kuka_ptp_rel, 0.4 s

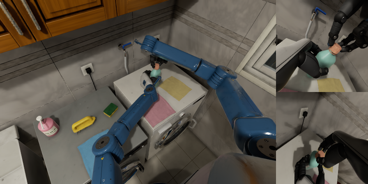R joints 65 48 -56 89 33 -116 105, 807 -499 228, 6 -2 -100, 11 -99 3, 29, tips 23 39 177, 34 88 177, 8 90 177, -15 61 79, -31 59 72. L joints 58 -16 -84 54 -8 -36 146, 805 -493 116, 23 -87 -44, -97 -25 -1, 56, tips 21 -27 177, 30 -104 178, 6 -105 178, -17 -103 173, -39 -102 155. Torso joints 453. Camera 210 100 949, 51 -36 -78, -59 -81 0

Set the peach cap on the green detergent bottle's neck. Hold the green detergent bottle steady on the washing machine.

R: PTP_REL {A1 -0.16, A2 0.37, A3 0.01, A4 0.61, A5 0.04, A6 0.63, A7 -0.86}
R: GRIP(30.7)
R: SET_thumb({thumb_x -1.0, thumb_y -29.8, thumb_z 8.1})
R: SET_index({index_x 3.2, index_y 14.0, index_z 4.1})
R: SET_middle({middle_x -0.6, middle_y 18.1, middle_z 7.0})
L: PTP_REL {A1 -0.02, A2 -0.05, A3 0.01, A4 -0.02, A5 -0.03, A6 -0.03, A7 0.00}
L: GRIP(40.8)
